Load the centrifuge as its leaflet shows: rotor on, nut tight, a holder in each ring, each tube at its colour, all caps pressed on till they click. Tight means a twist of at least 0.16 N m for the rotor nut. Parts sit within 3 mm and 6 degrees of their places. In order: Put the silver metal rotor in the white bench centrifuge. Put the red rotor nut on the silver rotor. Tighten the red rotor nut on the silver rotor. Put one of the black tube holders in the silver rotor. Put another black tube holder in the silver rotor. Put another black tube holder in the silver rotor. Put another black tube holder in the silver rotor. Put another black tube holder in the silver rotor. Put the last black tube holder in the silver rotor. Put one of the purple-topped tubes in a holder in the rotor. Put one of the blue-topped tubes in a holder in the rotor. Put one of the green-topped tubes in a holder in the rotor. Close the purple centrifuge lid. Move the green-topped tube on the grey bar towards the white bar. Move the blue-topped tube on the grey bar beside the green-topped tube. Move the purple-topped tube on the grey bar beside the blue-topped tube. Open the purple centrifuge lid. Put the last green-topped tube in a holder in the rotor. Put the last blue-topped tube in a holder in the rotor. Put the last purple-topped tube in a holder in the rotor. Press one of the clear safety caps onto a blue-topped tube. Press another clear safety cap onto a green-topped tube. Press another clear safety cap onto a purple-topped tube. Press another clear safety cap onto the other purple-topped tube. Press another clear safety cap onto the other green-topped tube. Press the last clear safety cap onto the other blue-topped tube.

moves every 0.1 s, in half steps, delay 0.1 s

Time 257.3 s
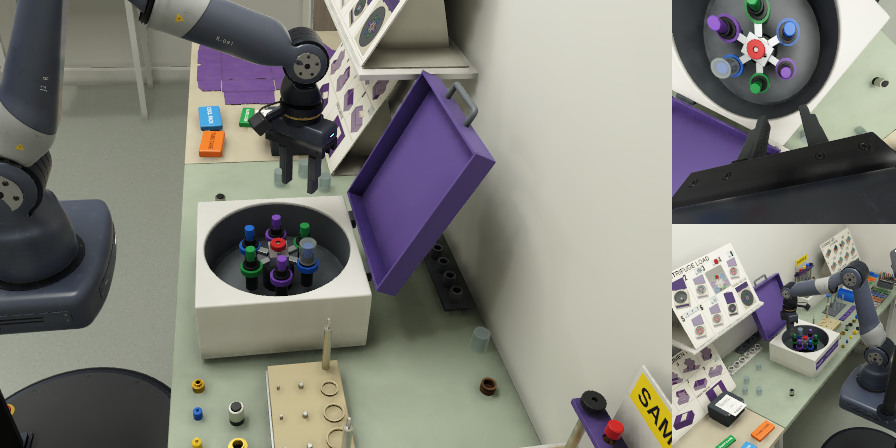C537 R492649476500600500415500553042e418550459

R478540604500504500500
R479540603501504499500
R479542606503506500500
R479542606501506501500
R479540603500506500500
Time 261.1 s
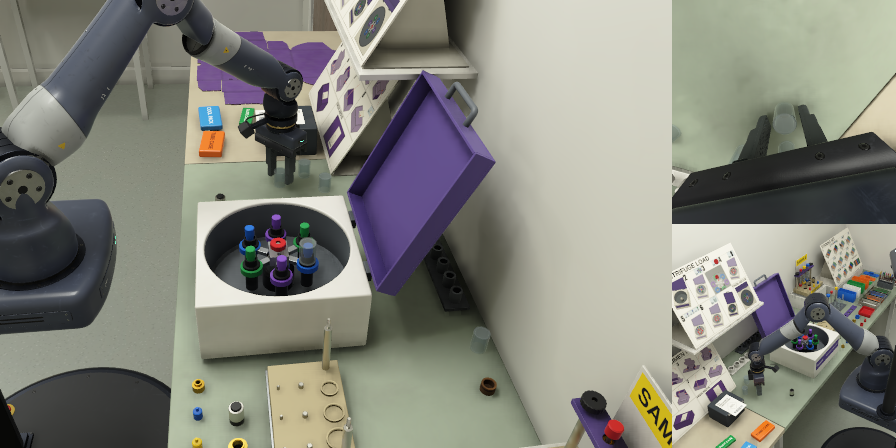C537 R480691543500600501422499562036e433576500

hold
hold
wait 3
R498484496
R498466493
R502440480500502500500
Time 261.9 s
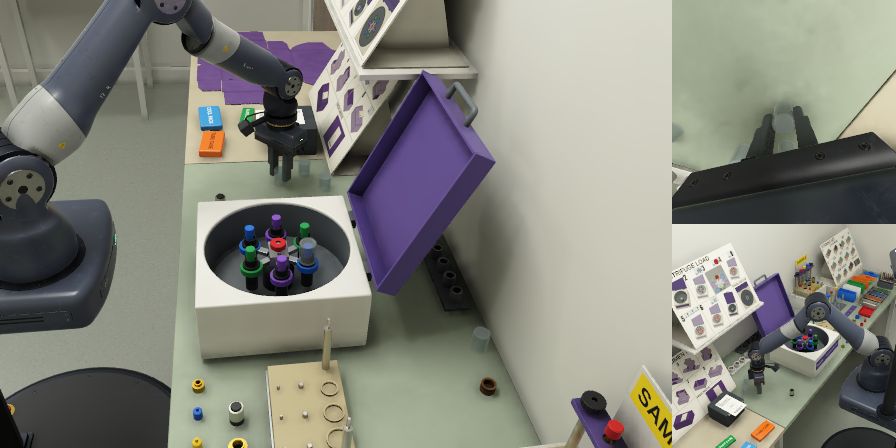C537 R480689543500600501422499562027e432575500

R507422463500504500500
R511418437500504500500
R513426417500506500500
R517438404500506500500
R518452397499506501500
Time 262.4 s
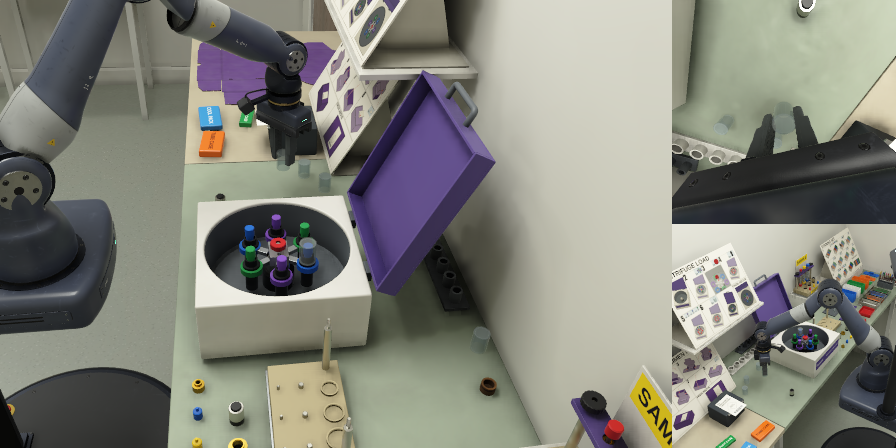C537 R483669528500600501424499565027e427563488

R519462393499506499500
R520466391499508499500
R520468389500508500500
R519470390500506500500
R519470390500506500500
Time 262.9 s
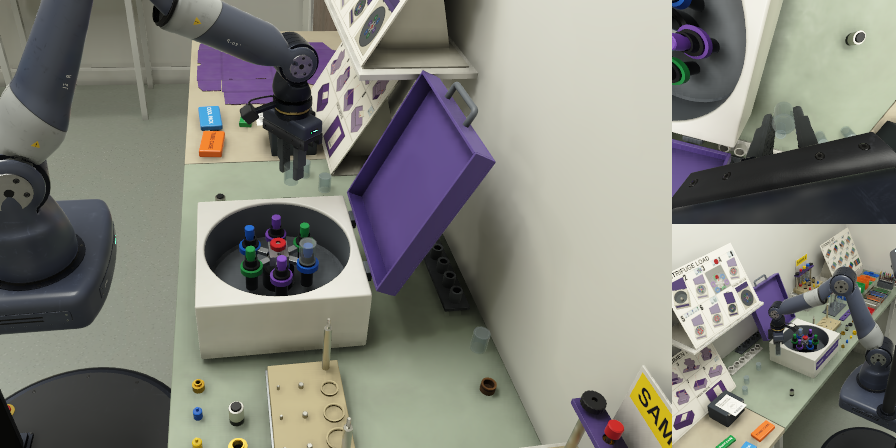C537 R488659498500600502429499570027e423555471

R522470390499508499500
R522472390497506500500
R519474396499504501500
R517480410500504500500
R512490430
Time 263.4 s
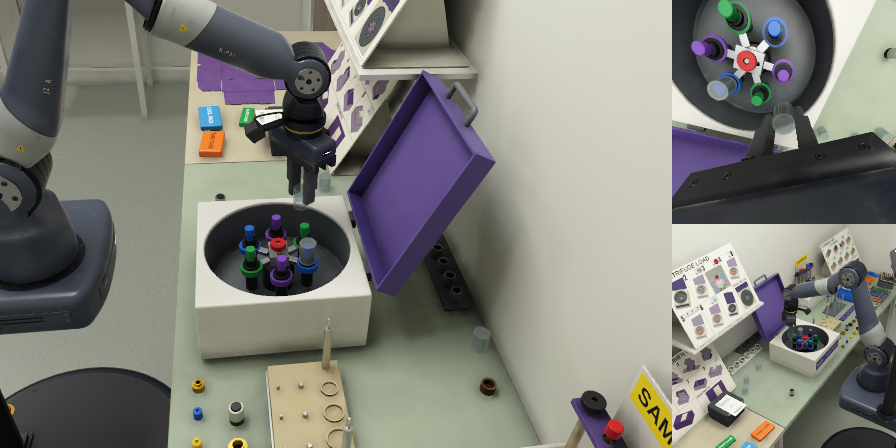C537 R494652468500600501433499574027e421551459

R507504457499502499500
R502514480
R500512494
hold
hold
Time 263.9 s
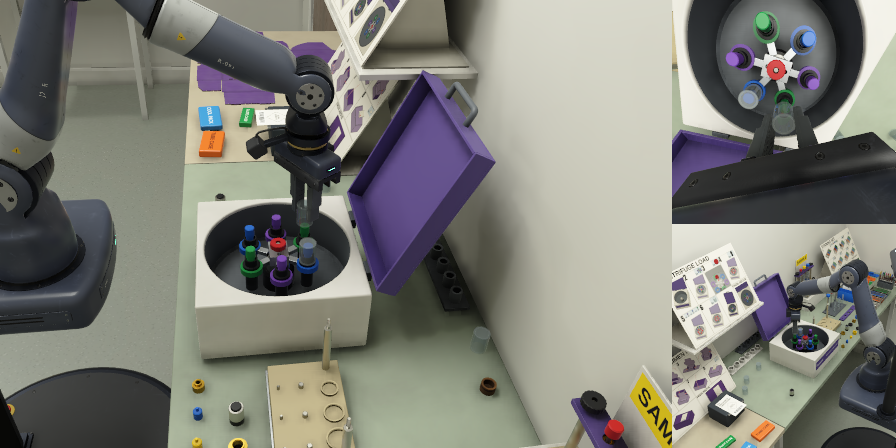C537 R495654460501600501433500575027e422552455

R499498499
hold
R500500500500500503500
R500504503
R500508503
R499508501501500501500
R499510499
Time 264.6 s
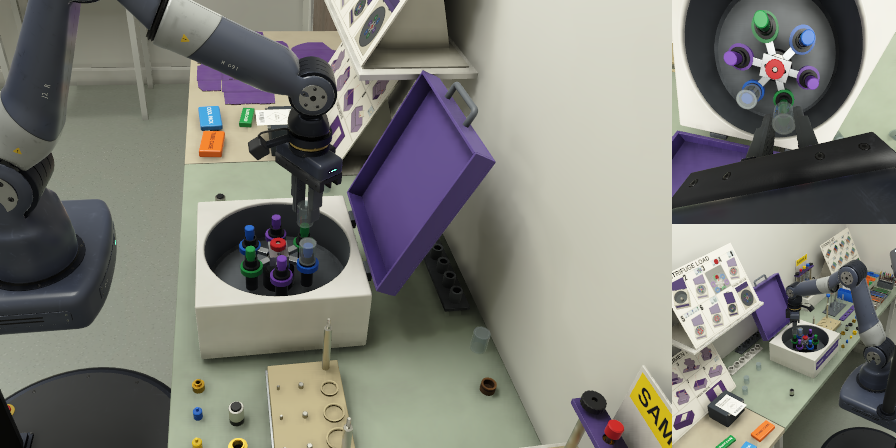C537 R496654461499600501433499575027e423552455

R499510499500500500500
R499510499
R499510499
R499510499
R499508499
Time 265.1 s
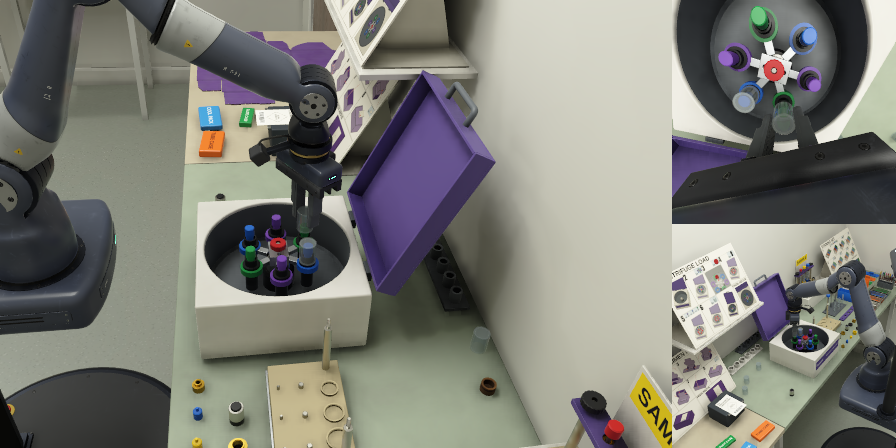C537 R496658461499600501433498575027e425553455

R499508499
R499510499
R499510499
R500510500
R500510500
